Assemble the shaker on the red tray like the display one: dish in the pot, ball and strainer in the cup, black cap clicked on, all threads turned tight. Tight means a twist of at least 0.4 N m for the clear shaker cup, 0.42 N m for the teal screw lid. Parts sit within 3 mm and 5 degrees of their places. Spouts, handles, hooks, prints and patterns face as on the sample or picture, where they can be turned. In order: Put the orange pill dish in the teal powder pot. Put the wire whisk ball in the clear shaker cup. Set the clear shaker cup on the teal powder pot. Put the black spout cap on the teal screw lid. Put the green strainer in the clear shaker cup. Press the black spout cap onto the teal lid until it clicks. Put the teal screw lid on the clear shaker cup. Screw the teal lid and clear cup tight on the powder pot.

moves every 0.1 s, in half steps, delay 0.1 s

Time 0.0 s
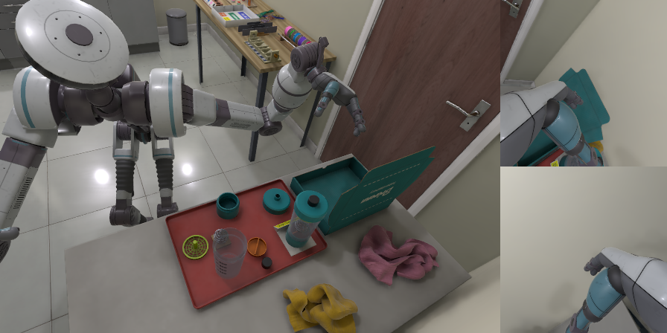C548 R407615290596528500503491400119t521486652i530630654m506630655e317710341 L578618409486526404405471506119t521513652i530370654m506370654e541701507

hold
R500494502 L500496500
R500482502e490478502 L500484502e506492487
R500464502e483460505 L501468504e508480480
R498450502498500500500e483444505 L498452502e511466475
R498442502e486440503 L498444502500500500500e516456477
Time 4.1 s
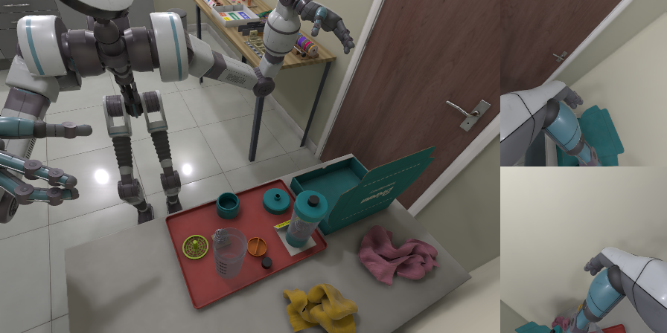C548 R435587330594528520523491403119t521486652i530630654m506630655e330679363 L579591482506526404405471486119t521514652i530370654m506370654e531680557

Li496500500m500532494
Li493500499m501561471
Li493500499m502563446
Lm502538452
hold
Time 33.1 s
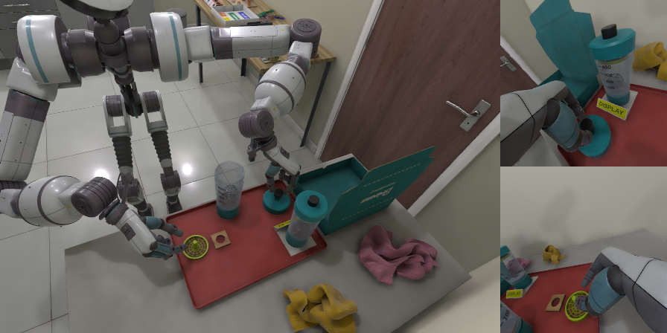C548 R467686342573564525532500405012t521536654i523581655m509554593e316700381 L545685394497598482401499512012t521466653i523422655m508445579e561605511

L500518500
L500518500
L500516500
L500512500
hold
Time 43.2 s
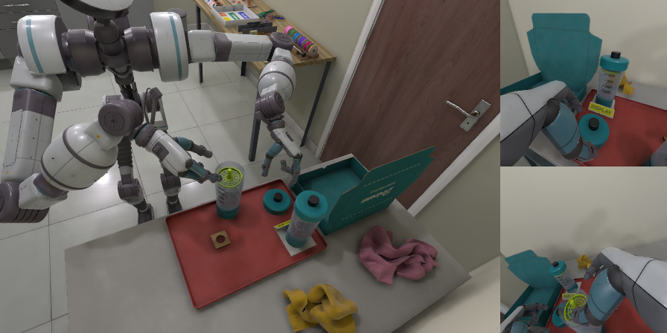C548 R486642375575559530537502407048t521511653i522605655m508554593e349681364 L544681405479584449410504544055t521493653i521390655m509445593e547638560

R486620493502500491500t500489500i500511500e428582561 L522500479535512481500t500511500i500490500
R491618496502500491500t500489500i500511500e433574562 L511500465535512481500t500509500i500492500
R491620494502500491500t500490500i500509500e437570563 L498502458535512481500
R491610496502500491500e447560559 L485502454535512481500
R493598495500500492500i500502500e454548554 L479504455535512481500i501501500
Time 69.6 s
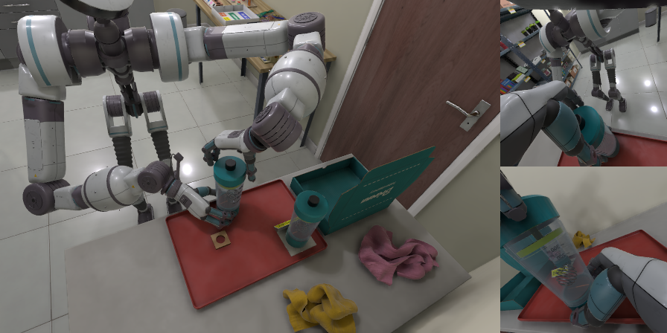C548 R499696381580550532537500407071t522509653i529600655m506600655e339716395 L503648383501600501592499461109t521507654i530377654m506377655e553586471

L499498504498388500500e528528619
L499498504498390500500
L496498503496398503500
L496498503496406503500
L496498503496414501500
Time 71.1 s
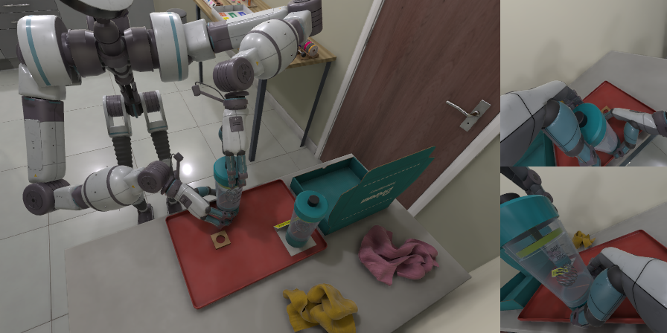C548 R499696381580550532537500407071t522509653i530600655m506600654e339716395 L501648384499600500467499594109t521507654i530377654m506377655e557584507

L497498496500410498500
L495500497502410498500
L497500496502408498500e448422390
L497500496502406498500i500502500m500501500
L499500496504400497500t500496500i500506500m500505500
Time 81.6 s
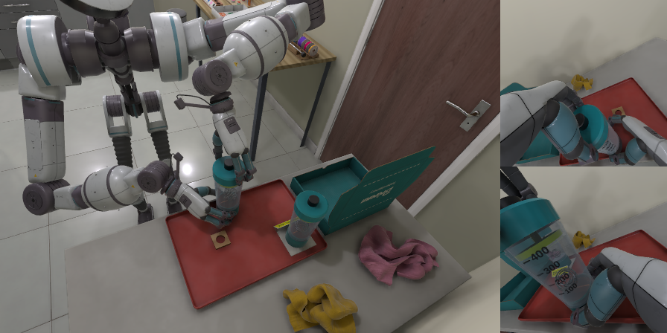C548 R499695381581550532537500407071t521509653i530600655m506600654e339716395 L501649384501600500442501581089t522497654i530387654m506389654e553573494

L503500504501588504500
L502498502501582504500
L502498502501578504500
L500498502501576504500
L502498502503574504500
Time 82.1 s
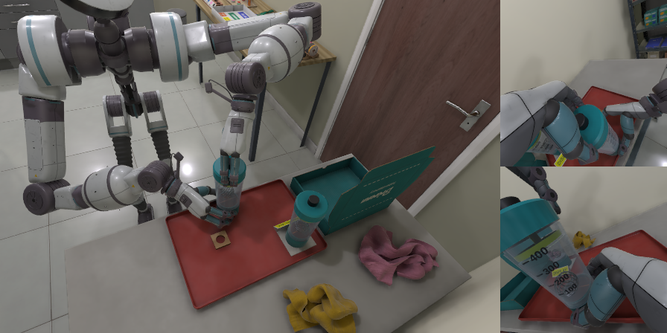C548 R499695381581550531537499407071t521508653i530599655m506600654e339716395 L501649384501600499511501599089t522497654i530386654m506389654e558590511

L502498502502574502500
L502498500502574502500
Rt504539494 L502498500504576501500
L502498500504578501500
L502498498504584501500e499490433
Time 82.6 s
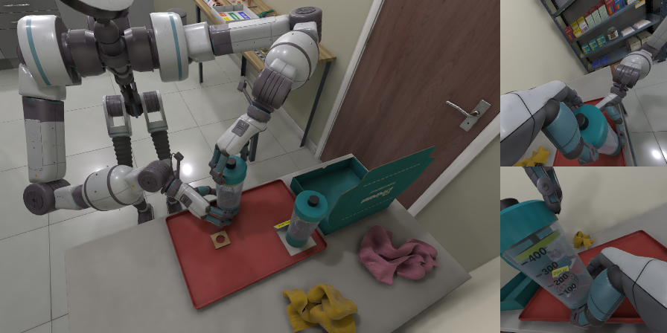C548 R499695382581550531537499407071t521508653i530599655m506600654e340716395 L502649384501600499570501572089t522497654i530386654m506389654e559593508

L504498497504590499500
L502498498504598499500
L501498496502604498500
L501500496502610498500
L499500496502614498500
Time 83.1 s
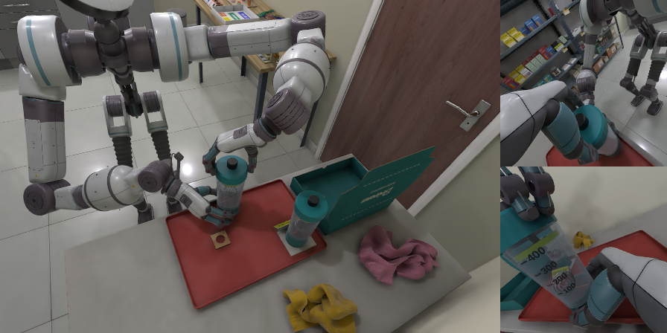C548 R499695381581550531537499407071t521509653i530600655m506600654e340716395 L503649384499600498600501496089t521497653i530387654m506389654e558590488

L499500496504616497500
L499500496503614495500
L499500496501612496500
L499500496501596496500
L500500498501576496500
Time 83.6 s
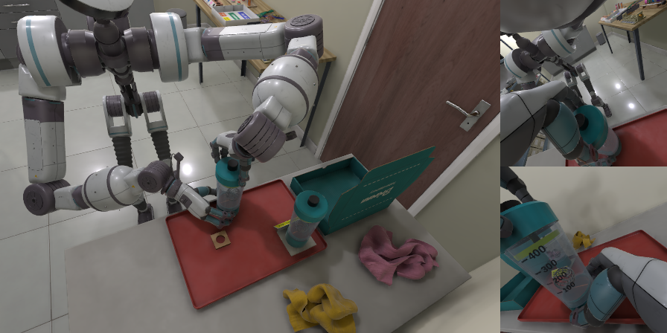C548 R499696381581550531537500407071t523509653i530600655m506600654e340716395 L502649383498600499551500414089t521497653i530387654m506389654e550585462

L500498500501544496500
hold
hold
hold
L500498500500504500500t501489501i499508501m500504500
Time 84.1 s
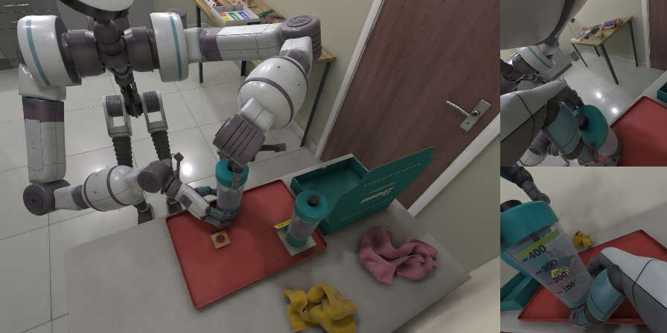C548 R499696381581550531537500407071t523509653i530600655m506600654e340716395 L502649383500600500526500404089t521497653i530387654m506389654e546583455

L500498500500506500500t501500500i499500500m500501500
L500500500502508500500t500501500i500499500m500499500
L500500500502508500500
L500500500500508500500t499500500i501499500m500498500
Lt499500500
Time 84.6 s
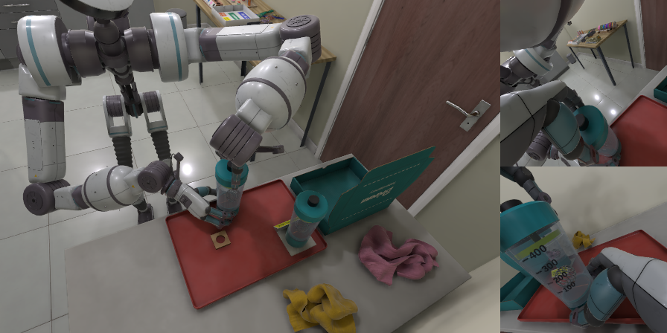C548 R499696381580550531537500407071t523509653i530600655m506600654e340716395 L502649383500600500521500402093t522500653i530385654m505388654e546583454

L502500502500480500500t499504500i500495500m500494500
L502500502500452500500t499509500i500492500m501489500
L502500502500422500500t500507500
L503498504500402500500t501502500i500497500m500496500
L503498504500392500500
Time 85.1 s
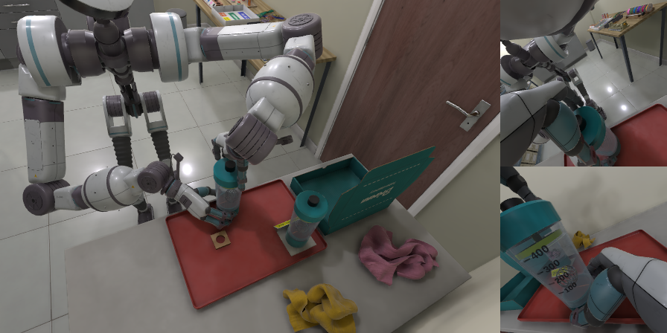C548 R499696381581550532537500407071t522509653i530600655m506600654e339716395 L502649383501600500556500417111t521508653i530377654m506377654e548583459

Rt501538494i500476496 L501498504500392502500i500501500
L501500504498392502500
L501500504498392502500
L499498504498392502500
L497498505498392502500e522528614
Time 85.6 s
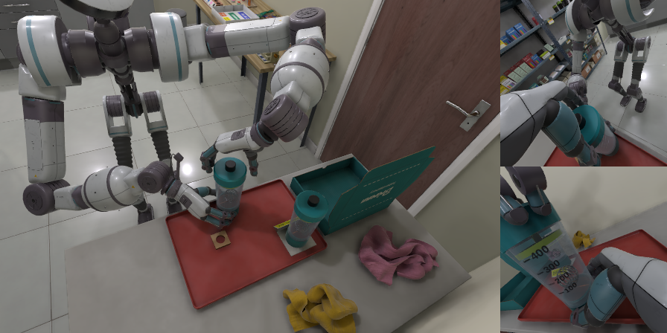C548 R499696381580550532537500407071t521509653i530600655m506600654e339716395 L503649384501600501600499497109t522507653i530378654m506377654e556586481

L497498505498398500500
L498500502496406501500
L496500501496414501500
L496500501496420501500
L496498501498424500500i500502500m500501500
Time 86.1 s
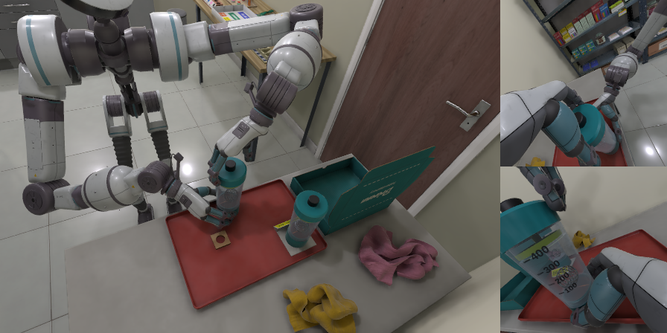C548 R499696381580550532537500407071t521509653i530600655m506600654e339716395 L502649384500600501569499572109t522507653i530378654m506377654e559589505

L498500500498426500500t500496500i500505500m500504500e497496535
L498500500498428500500i500506500m500505500
L498500500498428498500t500496500i499500500m500505500e494482509
L498500498498430498500t500496499i500498500m500505500
L498500498498436498500t500496500m500501500
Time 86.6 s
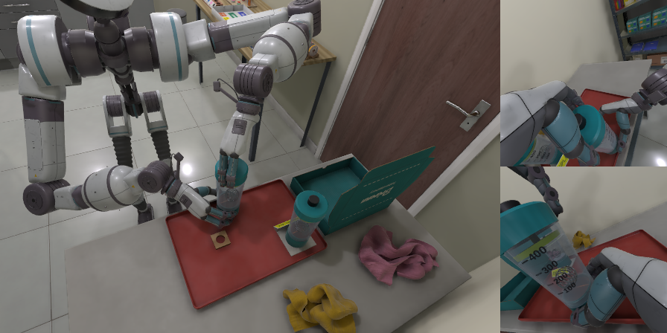C548 R499695381580550532537500407071t521509653i530600655m506600654e340716395 L502649384500600500512500599100t522502654i530381654m506382654e557587512

L498500498500462498500t500496500m500499500
L498500500500488498500t500494500m500499500
L500500500500504498500
Rt503538495 L502500500500508500500t500496500
L500500500500510500500i500503500m500501500
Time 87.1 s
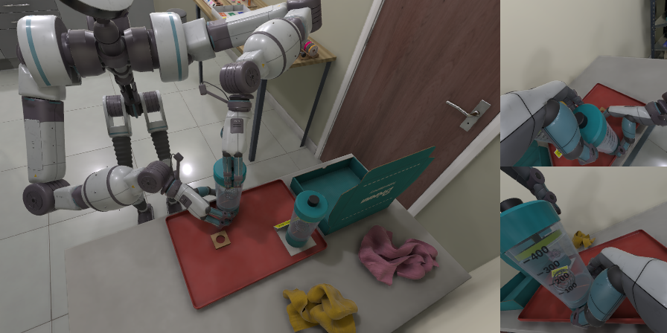C548 R499696381580550532537500407071t521509653i530600655m506600654e339716395 L501649384500600500491500600094t522495653i530380654m506382654e556582510

L500500500500512500500t499490500i499509501m500504500
L500500500500526500500t500482500i499514502m500507500
L502500500500546500500t500478499i500515502m500508500
L502500502500560500500e510534508
L502500502500568502500t500478499i500516501m501509500
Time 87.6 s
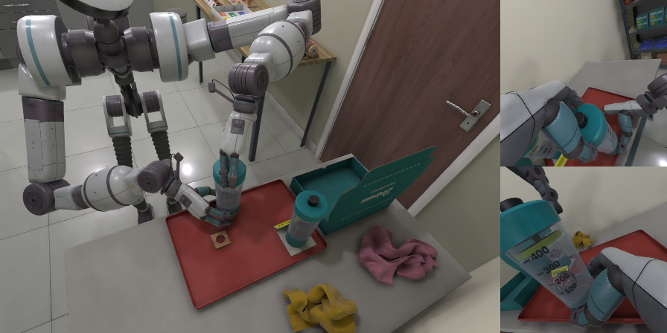C548 R499696381581550532537500407071t521509653i530600655m506600654e339716395 L501649384501600500516500599090t522493653i530382655m505383654e557585512

L502500500500572502500
L504500499500572500500
L502500500500572500500
L502500500502576502500
L502500498502584500500
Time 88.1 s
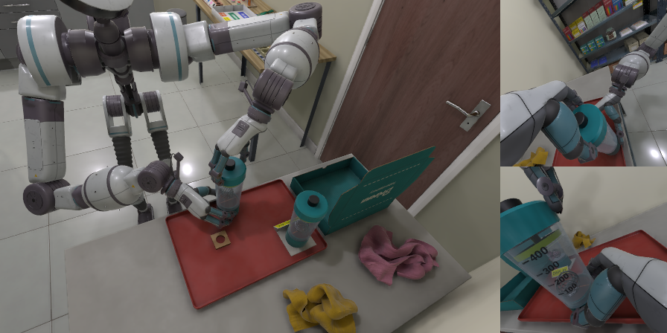C548 R499695381581550531537499407071t521509653i530600655m506600654e339716395 L502649384500600499570500571089t522493653i530382655m505384654e558590508

L501500496500590500500
L501500496500596500500
L502500498502600500500
L499500496502602500500e480486390
Rt504539494m499489498 L499502496502600500500
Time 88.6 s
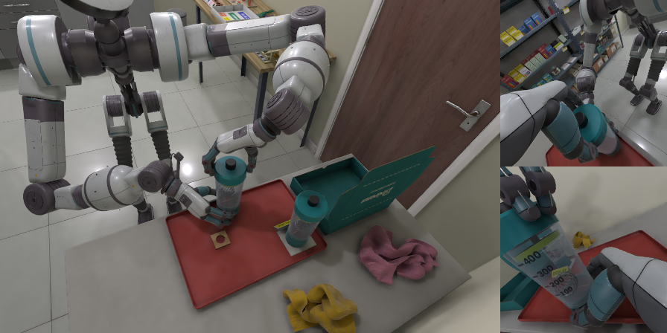C548 R499695381581550531536499407071t521508653i530599655m506600654e339716395 L503649384500600499600500497089t523493653i530383655m505384654e557586488

L500502498502586500500
L500500500502568500500
L500500502504540499500t497477499m501506500
L500502502
Lt494477498i501514501
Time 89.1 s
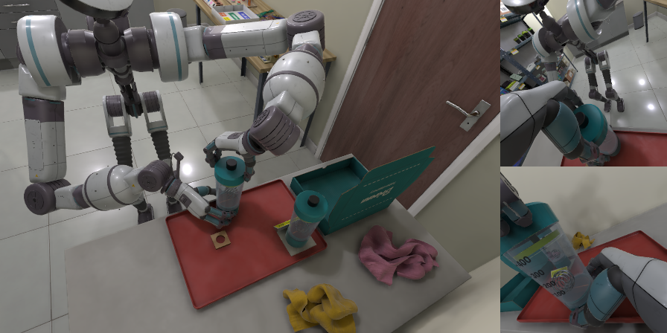C548 R499696381581550530535499406071t523508653i530599654m506599654e340717396 L502649383500600499583500444089t525493653i529383655m505385655e552584469

hold
L500500502502506500500
L500500502500516500500t493477499
L500500502500524500500
L500500502502520500500
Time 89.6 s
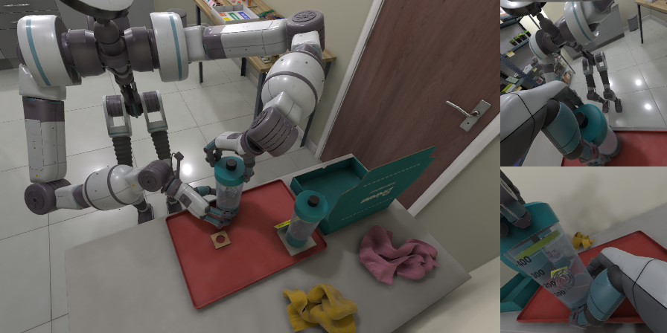C548 R499696381581550530535499406071t523508653i530599654m505599654e340717396 L502649383500600499580500440089t524494653i529383655m505385655e552584468

Rt501539494i500477496m500491499
hold
hold
R502500500502496500500t500528497i500484498m500494499 Lt493476498i502514501m502506499
Rt500508500i500495500m500498500
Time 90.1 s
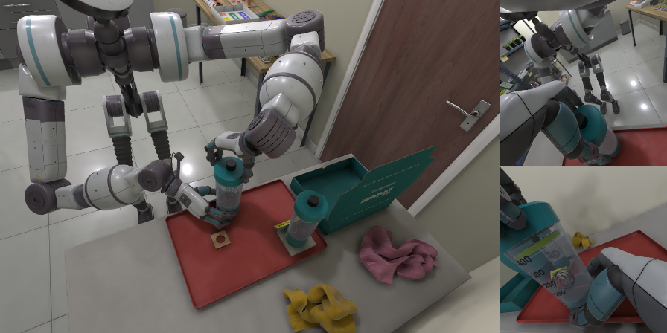C548 R499696381581550529535499406071t523508653i530599654m505599653e340717396 L502649383500600500577500436089t524494653i529383655m504385655e551584466

Rt500499500i500501500m500501500
R502500500502498502500
Ri500502500m500501500
Rt499500500m500501500 Lt501478499i500513501m501509500
Rt500498500i500504500m500503500
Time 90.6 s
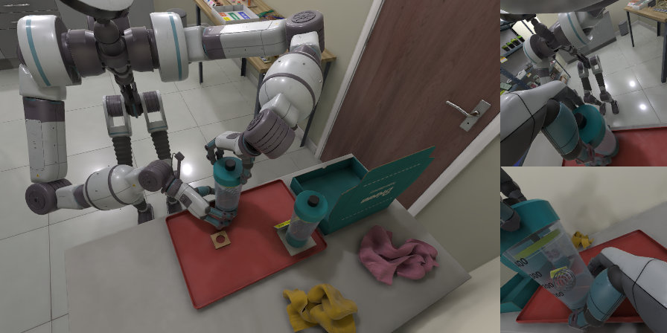C548 R499696381581550530535500406076t523505653i530600654m505601654e340717396 L502649383500600500576500435089t516493653i531383655m506383654e551583466

R498498500500500500500t499496500i500509500m500510500 L502502500500498500500t503478499m500509500
R489494496t499494500i500512500m500512501 L500502498500480500500
R478486494t499493500i500512500m500512501 L497500496500464500500t505478499i499513501
R459474488t499495500i500509500m501509501e462484483 L498500498500470500500
R438462486t499499500e443478479 L500500500500486500500
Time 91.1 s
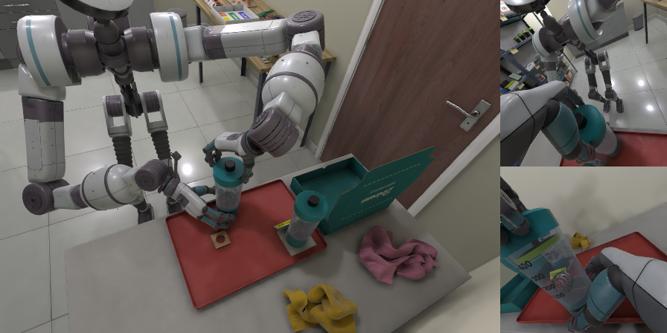C548 R497694380581550530535500406095t522498653i530613655m505613654e338717396 L502650383500600500583500445089t518493653i531383655m506383654e552584468

R419454504e431480483
R416454521500498500500e431484489
R439454500500496500500t500501500e447474478
R468454461e466460462 Lt503477499i499514501
R488466451
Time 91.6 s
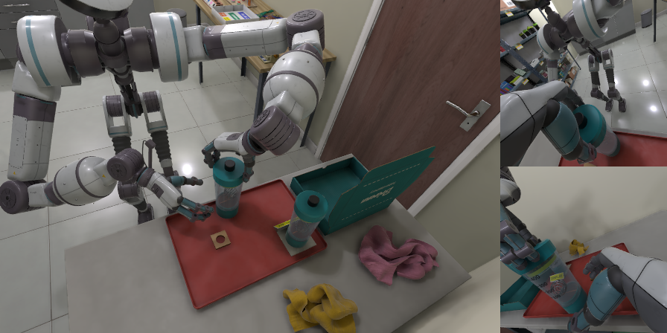C548 R479682379581550530535499406100t521497653i530618655m506618655e324712391 L502650383500600500587500450089t520493653i531383655m506384654e552584470

R497480462
R498494482500498500500
R499498494
hold
L500500500
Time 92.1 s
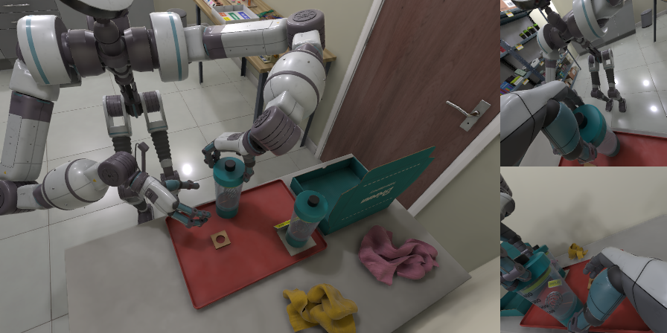C548 R478679373581550532537500407100t521498653i530618655m506618655e321706386 L502650383500600500587500450089t521493653i531383655m506384654e552584470

Lt503477499i499514501m499508500
hold
hold
L500502500
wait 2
L500502500500504500500
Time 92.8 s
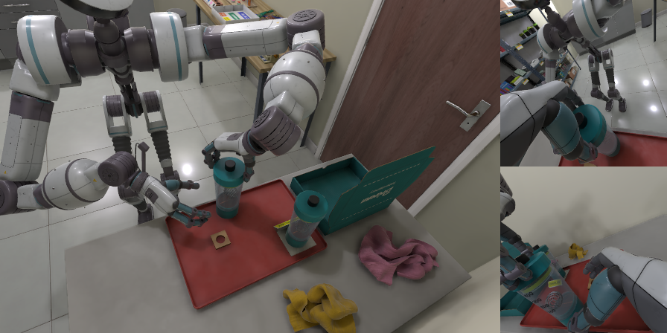C548 R478679373581550531537500407100t521498653i530618655m506618655e321706386 L502650383500600500587500450089t522493653i530383655m505384654e552584470

L500502500500508500500t501483500i499510501m501506500
L500502500500508500500t500494500i500503500m500502500
Lt500501500i501500500m500499500
L500502500500502500500i500499500
L500502500500502500500t500501500m500499500
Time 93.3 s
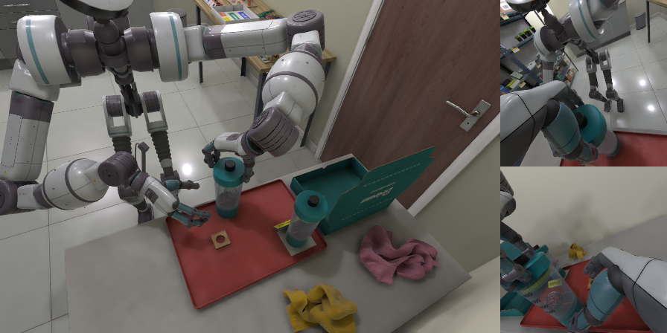C548 R478679373581550531537500407100t521498653i530618655m506618655e321706386 L502650383500600500584500446092t522495653i530382654m505383654e552584469

Li500499500m500499500
L502500500500502500500t500502500i500497500m500497500
Lt500508500i500494500m500493500
L500498500t499513500i500493500m501491500
L500488500i500498501
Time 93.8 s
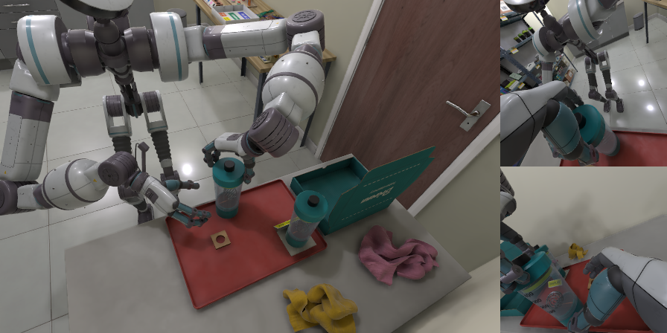C548 R478679373581550531537500407100t521498653i530618655m506618655e321706386 L502650383500600500584500445104t522501653i530376654m505377654e552584468

L500474500t500505500i500499500m501498500
L500448500i500501500m500501500
L500426502i500501500m500502500
L511408512i500501500m500502500
L523406526500502500500
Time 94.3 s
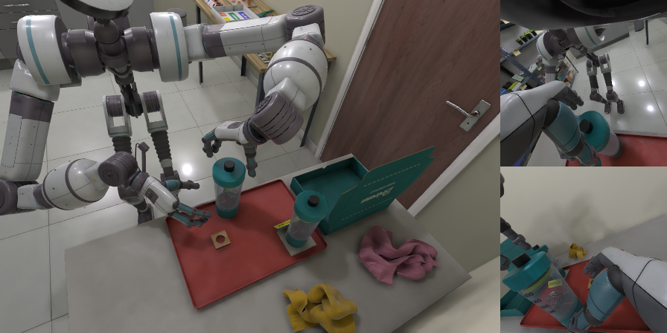C548 R478679373581550531537500407100t521498653i530618655m506618655e321706386 L502638383500600500584500445114t522509653i530375655m506375654e551580469

L539424541i500501500
L548450548
L541472541
L527484525
L510494510
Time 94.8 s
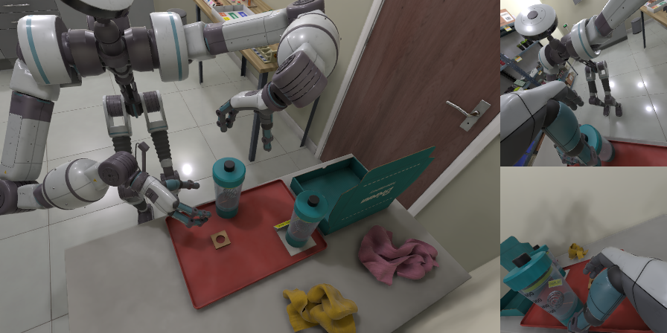C548 R478679373581550531537500407100t521498653i530618655m506618655e321706386 L512623393499600499583500444113t522509653i530376655m506375654e552577480

L502498502
hold
hold
hold
hold
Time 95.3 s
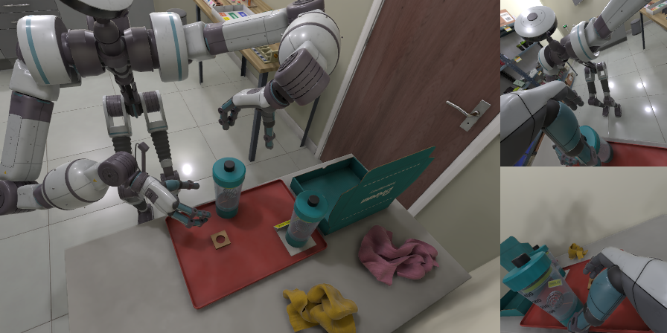C548 R478679373581550531537500407100t521498653i530618655m506618655e321706386 L512622393500600500583500444113t522509653i530376655m506375654e553578481

hold
hold
hold
hold
hold
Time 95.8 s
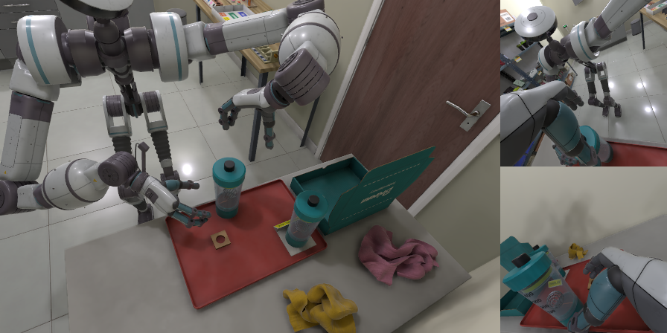C548 R478679373581550531537500407100t521498653i530618655m506618655e321706386 L512622393500600500583500444113t522509653i530376655m506375654e553578481

hold
hold
hold
hold
hold
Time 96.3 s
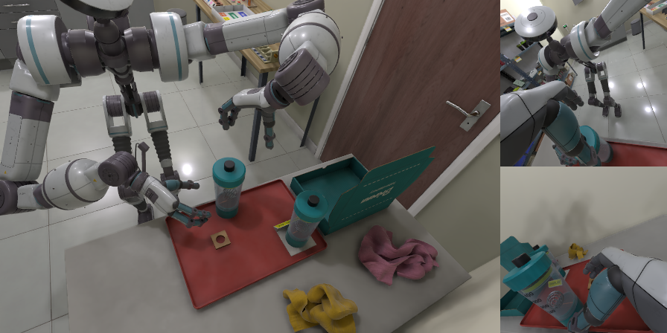C548 R478679373581550531537500407100t521498653i530618655m506618655e321706386 L512622393500600500583500444113t522509653i530376655m506375654e553578481

done
